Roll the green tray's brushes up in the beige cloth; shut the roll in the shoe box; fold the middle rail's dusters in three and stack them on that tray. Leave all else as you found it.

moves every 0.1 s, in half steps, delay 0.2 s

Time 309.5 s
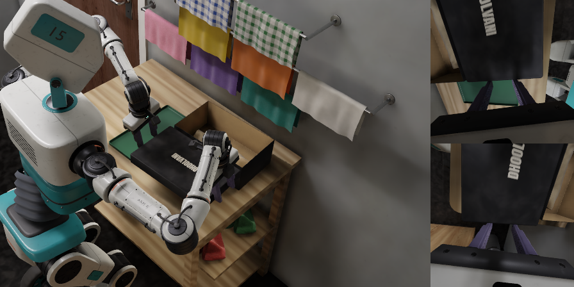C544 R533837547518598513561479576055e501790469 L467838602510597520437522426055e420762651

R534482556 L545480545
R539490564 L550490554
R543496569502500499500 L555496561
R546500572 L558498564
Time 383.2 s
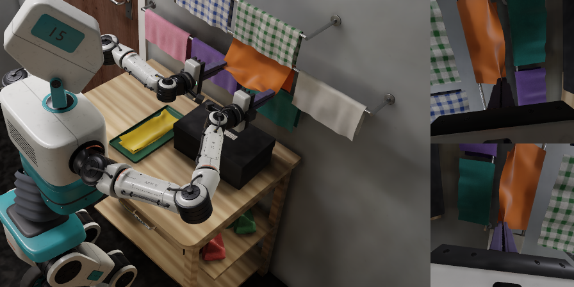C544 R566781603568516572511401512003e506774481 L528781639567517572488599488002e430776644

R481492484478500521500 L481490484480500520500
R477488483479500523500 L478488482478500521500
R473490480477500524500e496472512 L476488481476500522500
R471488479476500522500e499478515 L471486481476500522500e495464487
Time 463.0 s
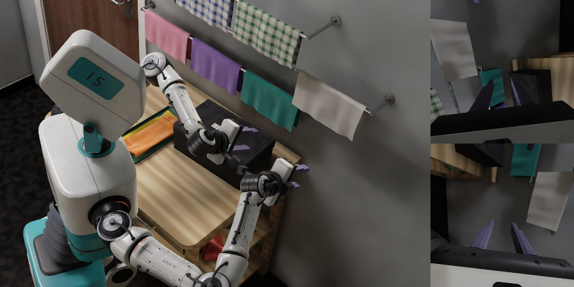C544 R588800535559551563535414537050e525783423 L552800570559551563466586463050e476755593

hold
L500500500
hold
hold
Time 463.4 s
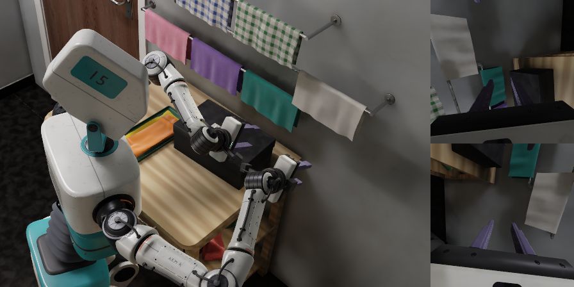C544 R588800534559550563534413536050e524783422 L552800570559550563466587463050e476755593

hold
R512498510509500490500 L511498511510500492500
R525496521519500482500 L523496521519500482500
R531498525522500479500 L527496522522500479500
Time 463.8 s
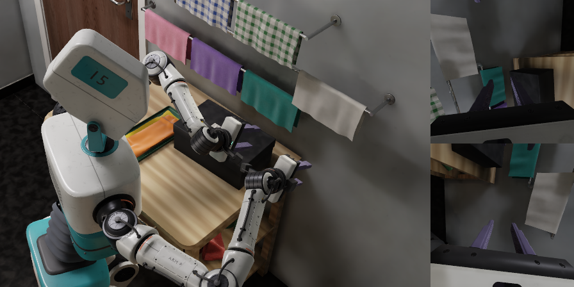C544 R589800535560547565532412534050e525784422 L553800571560547565468588465050e476755592

R529494525522500479500 L526496522522500479500
R526494524524500478500 L524494525522500479500
R526494524524500478500 L524494525522500479500
R529494525522500479500 L526496524522500479500
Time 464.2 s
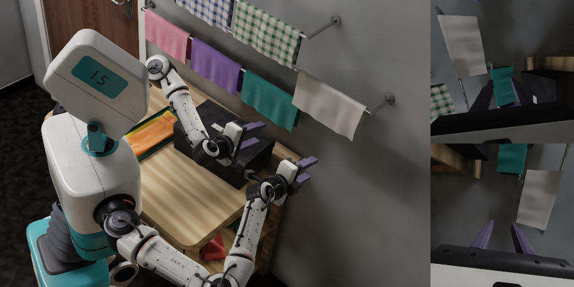C544 R595799541566525571517403518050e526790423 L559798577566526571483597481050e478757590

R529494525522500479500 L526498524522500479500
R528494524524500478500 L526496524524500478500
R528494524523500476500 L526494524524500478500
R528494524523500476500 L526494524522500479500
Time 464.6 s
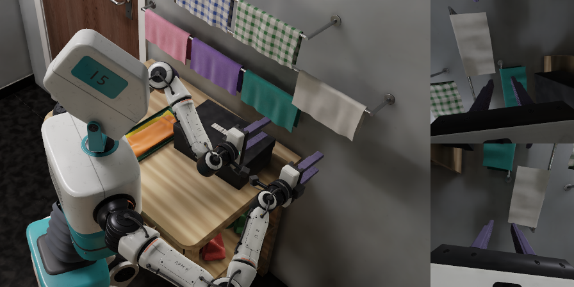C544 R601798547568503574502400501050e528802427 L564798582568502573499600498050e480761587

R529492525524502478500 L524496525523500481500e515538499
R527492526524502478500 L524496525523500481500e516550509
R526492524521500477500 L524496525522500479500e514552510
R525494521520502480500 L523496521521502481500e514550508
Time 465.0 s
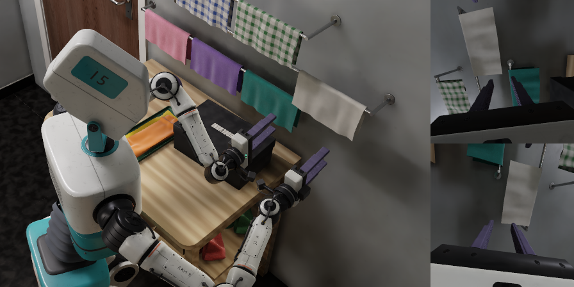C544 R607796552566479572486402484050e527824439 L570796588566479572514598515050e484769586

R524492519518502480500 L522498518517502483500e511548507
R525494516517502483500 L520498520517500483500e507546506
R529500515517502483500 L520496520518500485500e508548503
R523502515518502485500e445532666 L520496518518500485500e505548502
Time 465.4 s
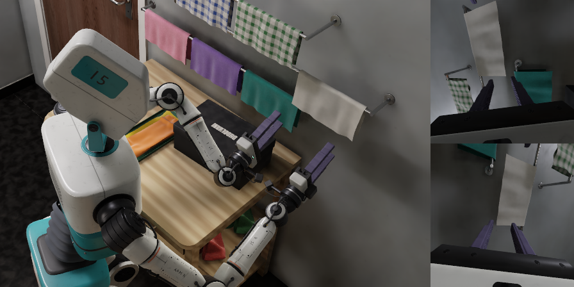C544 R613795557562460568473408471050e518847464 L575796592562460567528592529050e486780587

R509502514514502491500e467508604 L511498513511500489500e503532501
hold
hold
hold
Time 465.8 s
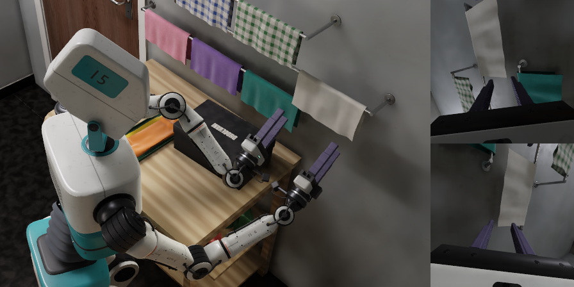C544 R616796559559450564466413464050e510851487 L578795595558450564534587537050e487787587

hold
hold
R499498498
R499498498
hold
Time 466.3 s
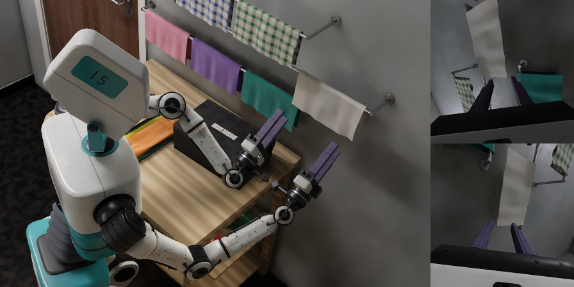C544 R616795559559450563466413463050e510851487 L578795595559450564534587536050e487787587

hold
R511492502 L511496500e498508505
R521486505 L522490502502502499500e500514504
R524484512499500498500 L523486510e500516511
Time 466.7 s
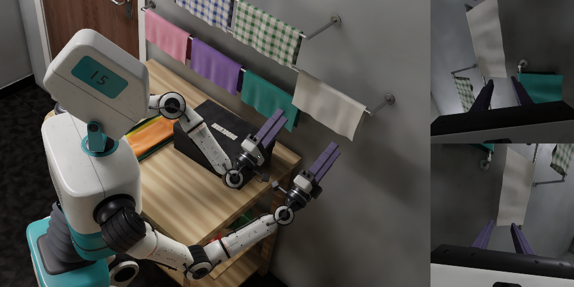C544 R616794559559450563466413463050e511851487 L578795595559450564534587536050e487787588

R520486518 L522484518501500502500e498512518
R519486521 L519486521e497512520
R518484519 L518486519e499514515
R515486518 L517486517e500510511
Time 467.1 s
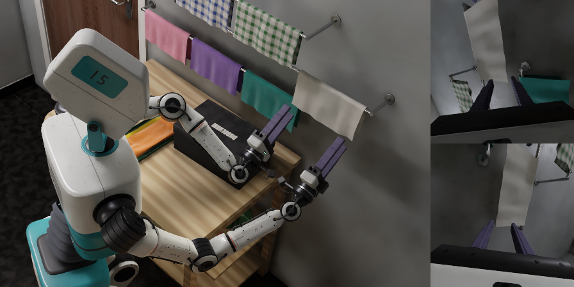C544 R621791563559450563465414463050e515845491 L583791598559450563534587537050e487790590

R514488514 L514486514e500506511
R510488509 L508488510e499504509
R506488504 L506490504e500502506
R503490503 L503488503e500500506
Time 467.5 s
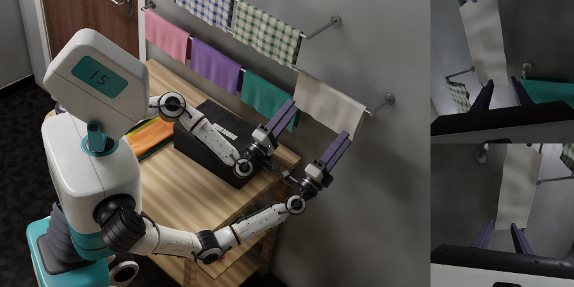C544 R624788566559450563465414463050e518841494 L586789601559450563534587537050e486792592

R502492499 L501490502e500502506
R500496500 Le500504504
hold
hold
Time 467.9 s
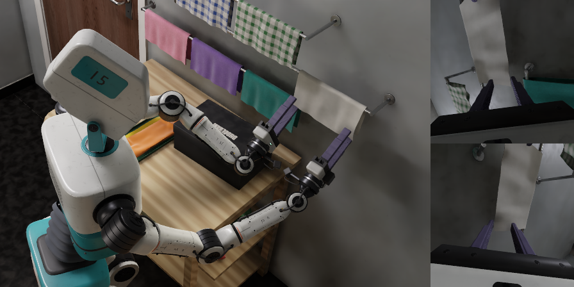C544 R624787566559450563465413464050e519841494 L587787601559450563534587537050e486793594

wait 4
R500502500
hold
hold
hold
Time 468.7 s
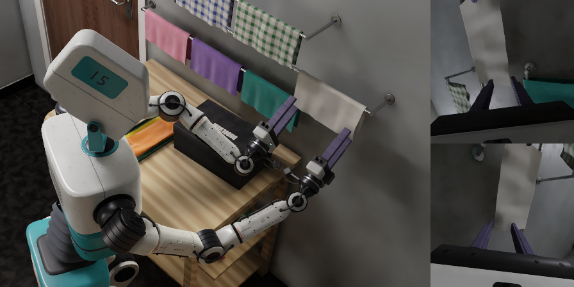C544 R624787566559450563465414464050e519841494 L587787601559450563534587537050e486793594

R501498502501500502500 L500498500499500498500
R501496502501500502491 L500496500499500498491
R500494500 L500494500
R500494500500500500477 L500494500500500500477
R500494500 L500496500
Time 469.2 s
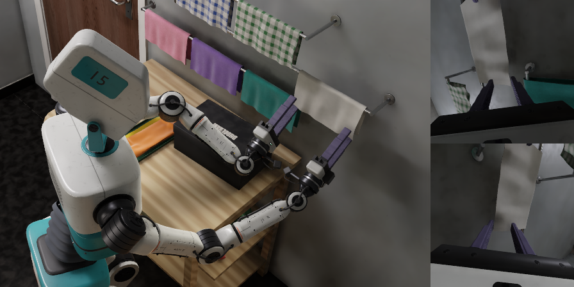C544 R624786566559450563466413463050e519840494 L587786601559450563535586537050e486792593

R499496498500500500471 L500496500500500500486
R499498498 L498496501
R499498498500500500494 L497498499500500500487
R499498498500500500493
